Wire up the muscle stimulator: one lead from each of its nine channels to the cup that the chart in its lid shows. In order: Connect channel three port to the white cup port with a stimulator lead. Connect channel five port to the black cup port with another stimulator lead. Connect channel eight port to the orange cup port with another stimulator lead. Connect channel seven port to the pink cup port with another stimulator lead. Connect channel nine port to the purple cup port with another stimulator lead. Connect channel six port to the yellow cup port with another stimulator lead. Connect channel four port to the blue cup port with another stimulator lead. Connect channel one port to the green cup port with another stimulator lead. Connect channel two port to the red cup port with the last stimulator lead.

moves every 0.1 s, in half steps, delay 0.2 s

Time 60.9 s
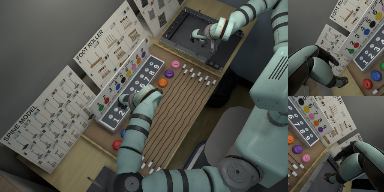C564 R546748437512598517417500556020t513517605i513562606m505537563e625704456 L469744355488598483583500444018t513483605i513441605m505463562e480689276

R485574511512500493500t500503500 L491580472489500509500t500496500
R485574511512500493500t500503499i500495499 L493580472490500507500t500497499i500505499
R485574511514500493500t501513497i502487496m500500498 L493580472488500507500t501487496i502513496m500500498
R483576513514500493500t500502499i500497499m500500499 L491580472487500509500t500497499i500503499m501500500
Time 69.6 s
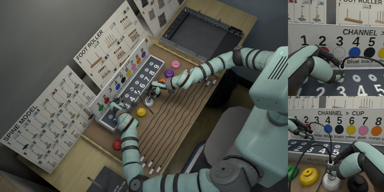C564 R490798397447570451430497571002t513529604i514549606m505538553e598765430 L456793390522566572595502469001t514471604i518453605m505462553e485745282

R504502500e496494504 L500500498488500493500t504484494i501516493
R502504500e494494504 L500504498492500496500
R502506500e496500498 L502506498496500498500
R502506498e498504496 L504508498
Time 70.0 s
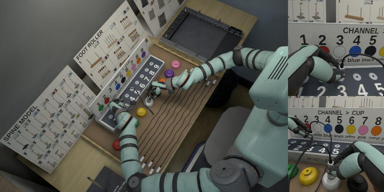C564 R490799397447570452430496571002t513529604i514549606m505538553e598765431 L455793390524569568595497469001t514471604i516452605m505462553e483741284

R502506498 L504508500
R502508498 L502508500
R502504500
Rt501509497i501491497m500499501
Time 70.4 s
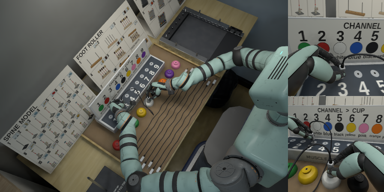C564 R490801397447570452430496571002t513529604i514549606m505538553e599766430 L456796390525570567595496469001t515471604i518452605m505462553e483741285

Rt501510497i501490497
Rt501512496i501488496
Rt501513496i502486495m500500499
Rt501515495i502485494 Lt504484494
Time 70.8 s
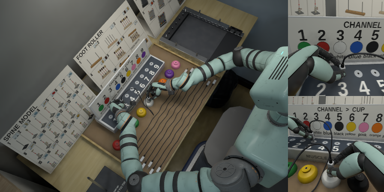C564 R490801397447570452430496571001t513529604i514549606m505537553e599766430 L455796390525570567595496469001t515471604i519452605m505462553e483742285

R500500498502500498500t502521492i504480491 L502500500498500498500t504479491i499522489
R500504498504500498500t503525488i505475487 L502504502492500496500t505475488i501525486
R500506498506500498500t503526488 L500506502490500493500t504474488
R502510498i505474487 L502510500i503525487
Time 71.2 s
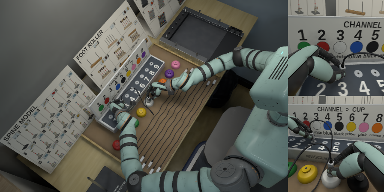C564 R490802397448571452430496571001t513529604i513548606m505537553e598766430 L455796390525570567595495469001t516471604i518452605m505462553e483741285

R502510498 L504512498i505523488
R502514498 L506516498i505523489
R502516500500500498500 L506518498
R500518500 L506520500t499475488
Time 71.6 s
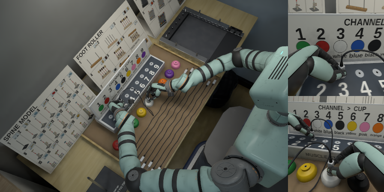C564 R490803397448572454430494571000t514530604i514548606m505537553e598766429 L455797390527572564595492470001t519471604i514453605m505462553e482739287

R500520500 L506520502t497476489i505524488
R500514500 L506518502t494476489i505525487
R500510498 L504514502
R500500498t500523489i505473486 L504506502
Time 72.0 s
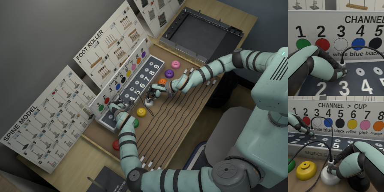C564 R490805397448572454430494571000t515531604i514549606m505537553e598767428 L455799390526572564595492470000t523469604i513452605m505462553e483740288

R500494498 L506500502
L506500500
hold
L506502500
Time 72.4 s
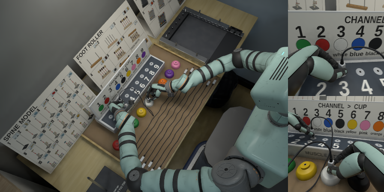C564 R490804397448572454430495571000t514531604i513549606m505537553e598767428 L455798390527572564595492470000t522469604i513452605m505462553e482740288

hold
R502498500
hold
L508504500500500504500
Rt501520491i505476488 L510506501501500510500
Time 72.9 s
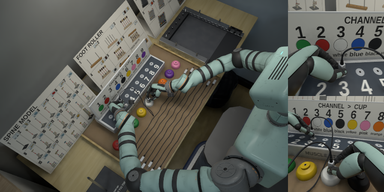C564 R490804397449572454430495571000t513531604i513549606m505537553e598767428 L455798390527572564595492470000t521470604i513452605m505462553e482740287

Rt499513496i503483493m500501500 L510508501504500508500
Rt499510497i503485495 L508512500502500504500t497476489
Rt499512496i503484494 L506514500
Rt500515494i503482492 L506516500
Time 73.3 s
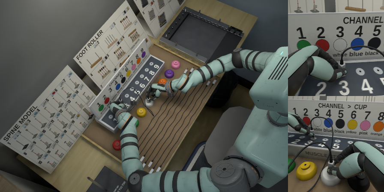C564 R490804397449572454430495571001t513530604i513549606m505538552e598767429 L455798390522573565595498470000t521469604i513452605m505462553e484743286

Rt500518493i503479491 L506518500e501502510
Rt500515494i501482492 L506518502e501502510
Rt500518493i499480491 L506518502t494477489
Rt502520492i503477489 L508520502
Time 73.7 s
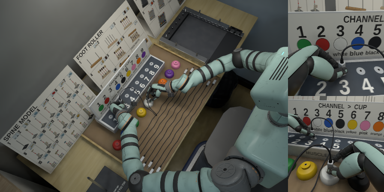C564 R490804397449572454430495571001t512530604i516548606m505538552e598767428 L455799390522572565595499470000t523469604i514452605m505462553e484743286

Rt503522490i505475487 L508512502
Rt503525489i505473485 L508502500
L508498502
hold
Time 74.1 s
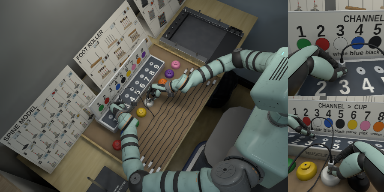C564 R490804397449572454430495571000t512530604i514548606m505538552e598767429 L455799390522573565595498470000t523469603i513452605m505462553e484744286

hold
Lt497478490i505524488
Lt497489496i502512495
Lt500501500i500501500
